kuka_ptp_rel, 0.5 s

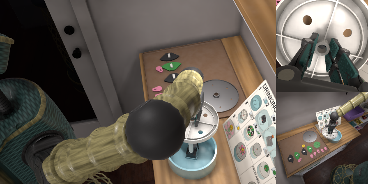R joints 157 40 13 124 -57 -52 10, 587 -322 164, 0 1 -100, 49 -87 -1, 27. Torso joints 628. Base. Camera 90 -832 1142, 33 59 -74, 76 -63 -16

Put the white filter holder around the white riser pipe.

PTP_REL {A1 8.78, A2 5.57, A3 -9.00, A4 6.14, A5 -5.20, A6 -0.95, A7 -4.38}
GRIP(0.2)
SET_torso({t1 1.1})
